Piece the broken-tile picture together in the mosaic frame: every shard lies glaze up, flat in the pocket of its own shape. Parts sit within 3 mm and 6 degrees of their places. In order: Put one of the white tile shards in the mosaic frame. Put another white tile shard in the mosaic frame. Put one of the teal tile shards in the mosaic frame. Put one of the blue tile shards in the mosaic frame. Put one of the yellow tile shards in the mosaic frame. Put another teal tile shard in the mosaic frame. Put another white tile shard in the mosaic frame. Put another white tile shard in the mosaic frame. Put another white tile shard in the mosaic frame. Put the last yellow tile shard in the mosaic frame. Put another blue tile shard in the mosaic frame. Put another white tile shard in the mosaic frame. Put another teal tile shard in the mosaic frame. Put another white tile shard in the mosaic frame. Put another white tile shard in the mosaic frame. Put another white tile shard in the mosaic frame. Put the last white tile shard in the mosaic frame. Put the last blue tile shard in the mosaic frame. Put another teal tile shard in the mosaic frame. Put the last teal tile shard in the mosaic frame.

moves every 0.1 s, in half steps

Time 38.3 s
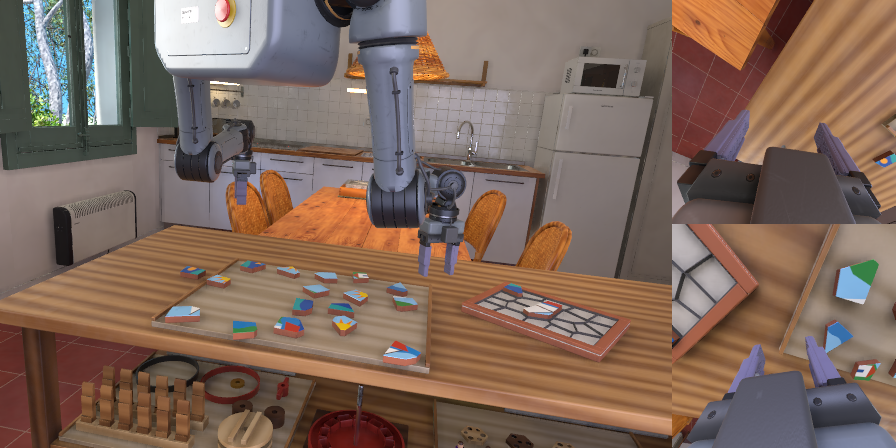C514 R564592516500600500405500469060e529536445 L430577620500600500526500403094e422536531

R405506487498510501500e479508450
R415508489500512500500e482504464
R426510492501512502500e481504473
R446510493501510502500e481504479
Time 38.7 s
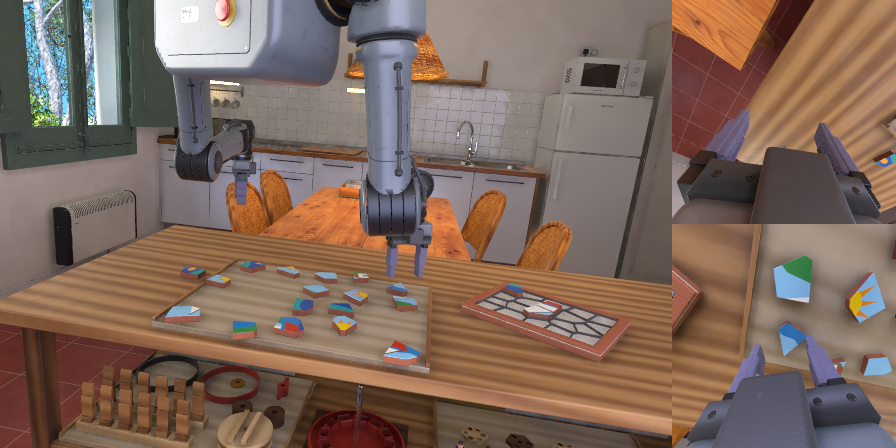C514 R546594513500600500403500477060e524537436 L430577620500600500526500403094e422536531

R466508496500506500500e487502488
R483504500500504500500
hold
hold
hold
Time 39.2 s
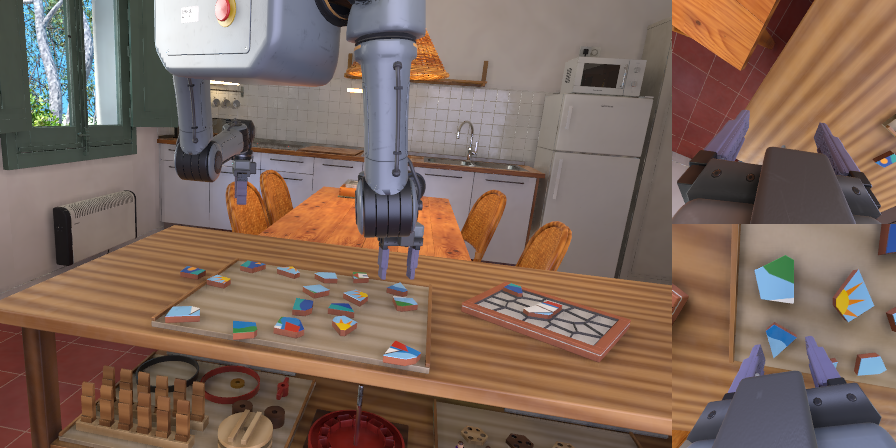C514 R543595513500600500402500480060e523538435 L430577620500600500526500403094e422536530

R504514499
R506528498
R502530499
R500526500
